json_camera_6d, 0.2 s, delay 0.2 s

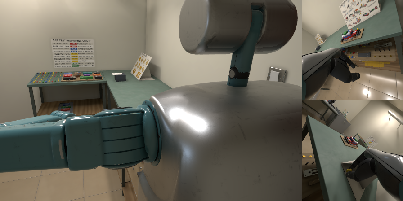R 387 225 906, -16 81 57, -76 -47 45, 1, tips 15 35 124, 16 58 125, 7 45 63. L -229 221 794, -3 93 36, -44 31 -84, 11, tips 15 -29 124, 15 -64 125, 7 -44 74. Base. Camera 600, 4 -94 -35
{"right": {"position": [0.387, 0.225, 0.906], "rotation": [-0.624, 0.359, -0.694, -0.764, -0.466, 0.446], "gripper": 0.001, "thumb": [0.015, 0.035, 0.124], "index": [0.016, 0.058, 0.125], "middle": [0.007, 0.045, 0.063]}, "left": {"position": [-0.229, 0.221, 0.794], "rotation": [0.899, 0.181, -0.399, -0.438, 0.308, -0.845], "gripper": 0.011, "thumb": [0.015, -0.029, 0.124], "index": [0.015, -0.064, 0.125], "middle": [0.007, -0.044, 0.074]}, "base": [0.000, 0.000, 0.000]}

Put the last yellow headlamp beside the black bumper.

{"right": {"position": [0.291, 0.217, 0.924], "rotation": [-0.423, 0.453, -0.784, -0.896, -0.335, 0.290], "gripper": 0.000, "thumb": [0.016, 0.045, 0.122], "index": [0.018, 0.049, 0.122], "middle": [0.007, 0.045, 0.064]}, "left": {"position": [-0.229, 0.221, 0.795], "rotation": [0.899, 0.181, -0.400, -0.438, 0.308, -0.845], "gripper": 0.010, "thumb": [0.015, -0.029, 0.124], "index": [0.015, -0.065, 0.125], "middle": [0.007, -0.044, 0.074]}, "base": [0.000, 0.000, 0.000]}
